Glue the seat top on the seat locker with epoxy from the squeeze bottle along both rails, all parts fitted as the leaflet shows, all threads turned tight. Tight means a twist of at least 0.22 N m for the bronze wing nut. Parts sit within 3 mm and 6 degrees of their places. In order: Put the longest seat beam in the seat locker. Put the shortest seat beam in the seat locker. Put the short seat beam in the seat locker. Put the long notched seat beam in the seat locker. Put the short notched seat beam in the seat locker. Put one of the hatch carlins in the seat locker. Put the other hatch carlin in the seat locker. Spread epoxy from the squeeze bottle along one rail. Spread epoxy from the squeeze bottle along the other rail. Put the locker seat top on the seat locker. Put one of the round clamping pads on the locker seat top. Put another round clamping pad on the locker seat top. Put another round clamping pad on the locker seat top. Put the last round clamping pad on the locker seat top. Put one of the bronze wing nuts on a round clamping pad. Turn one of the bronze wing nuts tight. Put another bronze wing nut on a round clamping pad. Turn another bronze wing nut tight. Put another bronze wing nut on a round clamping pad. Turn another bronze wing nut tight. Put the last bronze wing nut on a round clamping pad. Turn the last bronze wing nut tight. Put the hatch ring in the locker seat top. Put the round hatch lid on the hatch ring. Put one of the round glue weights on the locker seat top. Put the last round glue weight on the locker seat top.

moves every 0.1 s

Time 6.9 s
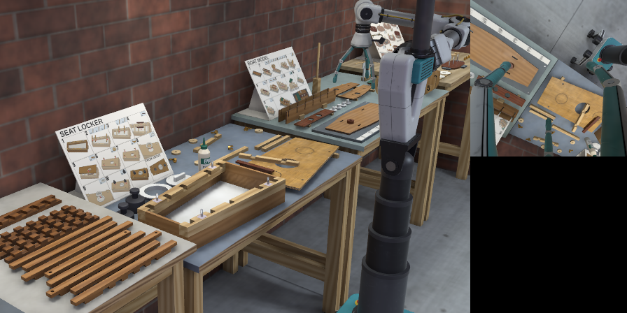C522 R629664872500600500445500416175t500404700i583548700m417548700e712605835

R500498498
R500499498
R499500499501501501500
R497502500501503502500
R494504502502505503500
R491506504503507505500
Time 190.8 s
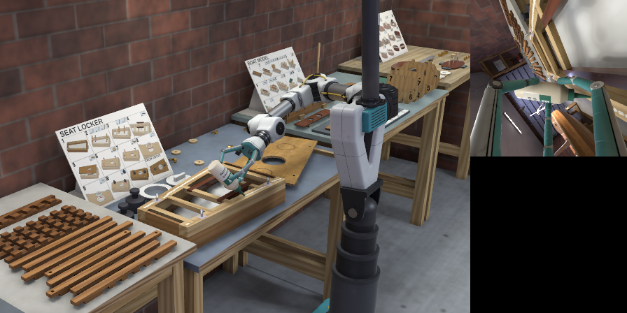C522 R493704708445534424578552466051t500471698i524514698m466519700e581662836

R483499478
R483498478
R483498478
R484498478
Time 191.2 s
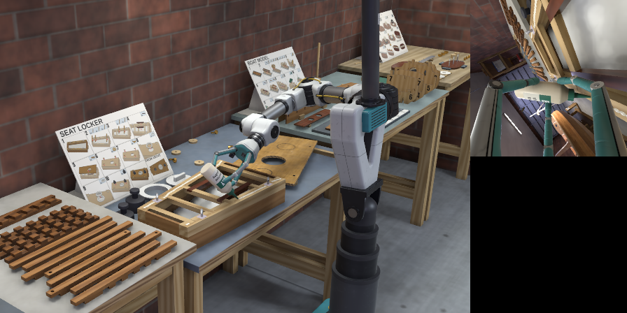C522 R488704702445534424578552466051t500471698i524514698m466519700e574665831

R484499479e480504485
R484499479t500504500i489501499m517489496e480503485
R483499478e480502485
R483499479e480504483
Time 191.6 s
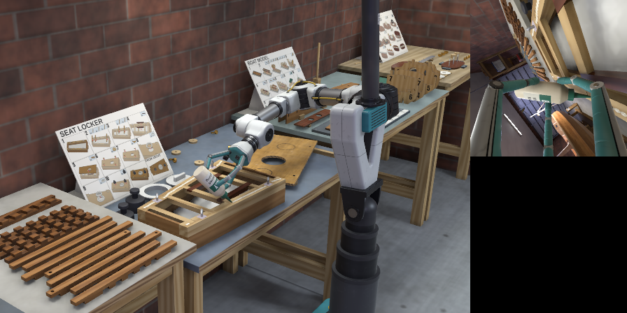C522 R483704696445534424578552466051t500471698i524514699m466518700e567667826

R483499479
R483499479
R484499478
R483499479
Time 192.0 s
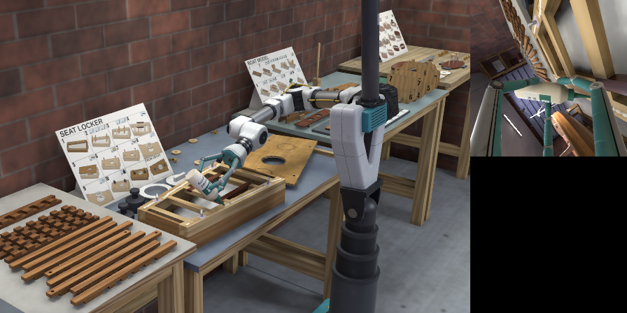C522 R477704690445534424578552467051t500471699i524514699m466518700e561669821

R484499478
R483499479e482499482
R483499479
R482498481
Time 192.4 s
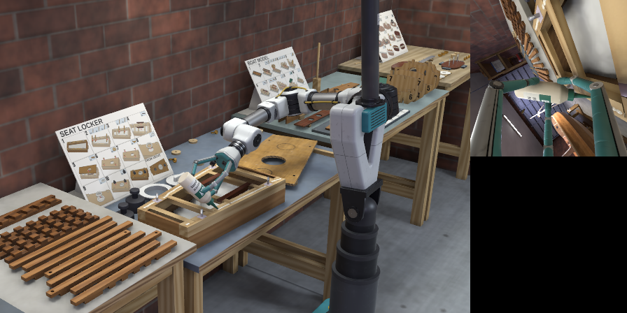C522 R472704684445534424578552467051t500471699i524514699m466518700e556670815

R480499483
R481499484
R482499484
R485498485m517491496
